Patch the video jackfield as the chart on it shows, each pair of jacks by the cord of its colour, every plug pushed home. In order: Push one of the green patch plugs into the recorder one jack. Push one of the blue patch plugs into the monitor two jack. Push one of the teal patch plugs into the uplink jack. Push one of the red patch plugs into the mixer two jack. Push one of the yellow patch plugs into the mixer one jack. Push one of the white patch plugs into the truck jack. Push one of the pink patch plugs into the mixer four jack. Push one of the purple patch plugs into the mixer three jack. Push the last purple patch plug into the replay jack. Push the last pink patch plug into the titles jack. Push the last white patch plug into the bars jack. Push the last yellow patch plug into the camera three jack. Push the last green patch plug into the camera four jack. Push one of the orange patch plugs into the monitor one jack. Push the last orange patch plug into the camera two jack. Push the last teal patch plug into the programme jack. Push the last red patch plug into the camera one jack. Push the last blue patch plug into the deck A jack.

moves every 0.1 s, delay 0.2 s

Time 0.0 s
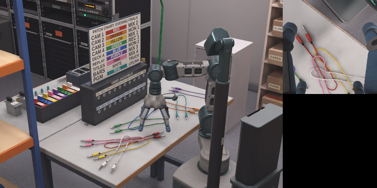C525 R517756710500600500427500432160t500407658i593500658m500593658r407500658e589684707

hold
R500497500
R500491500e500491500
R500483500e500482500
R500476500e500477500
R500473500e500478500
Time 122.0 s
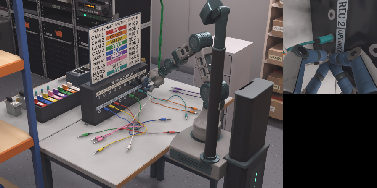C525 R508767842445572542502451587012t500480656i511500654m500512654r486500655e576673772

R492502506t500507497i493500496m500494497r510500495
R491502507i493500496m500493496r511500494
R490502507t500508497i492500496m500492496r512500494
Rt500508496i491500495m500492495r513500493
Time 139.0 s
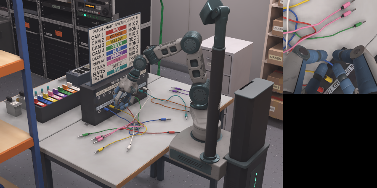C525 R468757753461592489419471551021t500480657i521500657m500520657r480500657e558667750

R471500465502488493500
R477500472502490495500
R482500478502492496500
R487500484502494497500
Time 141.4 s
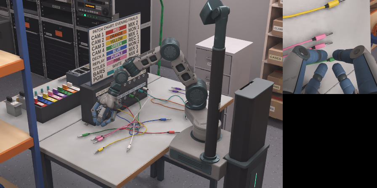C525 R446770730454584472412462529021t500480657i521500657m500520657r480500657e535675749

R499519499
R500517500499500501500
R500514501
R501511500
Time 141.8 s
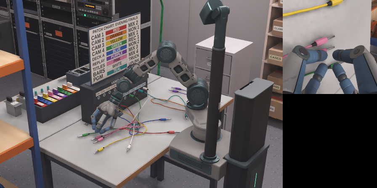C525 R445779729450581469414458529021t500480657i521500657m500520657r480500657e531679750

R500508500
R500506500
R499505501
R498503502500501500500
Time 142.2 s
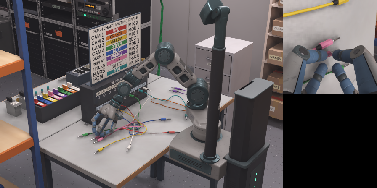C525 R445783729450581469414458530021t500480657i521500657m500520657r480500657e529681750

R497502504500502500500t500499501
R498502503
R499502502
hold
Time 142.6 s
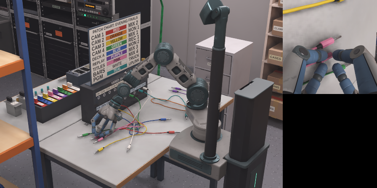C525 R445784730449581470415458531021t500480657i521500657m500520657r480500657e529681751

R499503501t500498501
Rt500504500i495500500m500495500r505500500
hold
Rt500500499m500495500r499500500
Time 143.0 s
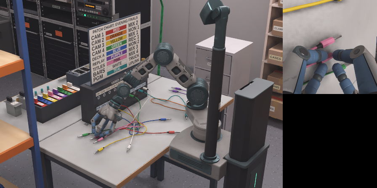C525 R444784730449581470415458531021t500480658i520500657m500520657r480500657e528682751

Rt500505497i495500497m500495497r507500496
Rt500512494i485500491m500484491r519500490
Rt500519490i476500484m500476484r528500483
Rt500520488i476500483m500476483r531500480
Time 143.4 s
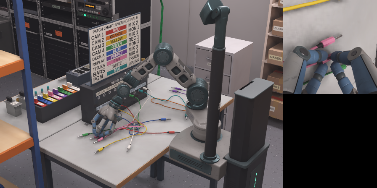C525 R444784730449581470415458531011t500482657i513500655m500512655r482500657e528682751

Rt500521487i477500483m500477483r532500478
Rm500477483
Ri477500484
hold
